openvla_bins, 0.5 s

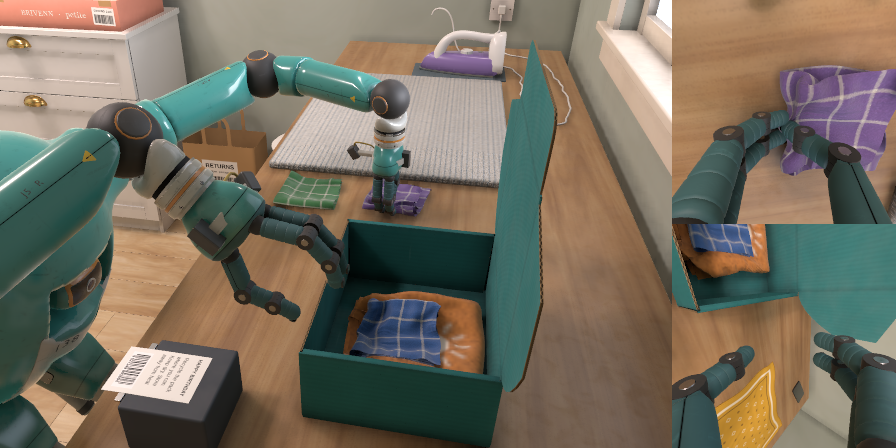R -27 68 611, 75 63 20, 63 -58 -52, 60, tips 0 -39 145, 12 38 147, -12 38 147. L 106 -36 1208, 3 82 57, 38 -54 75, 0, tips 0 6 145, 12 -3 146, -12 -4 147. Base. Camera 1382, 0 -85 -53

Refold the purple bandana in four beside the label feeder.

128 128 128 128 128 128 122 128 128 128 128 128 128 128 128 128 128 110 117 152 133 120 0 128 128 128 128 128 128 128 128 128 128 128 128
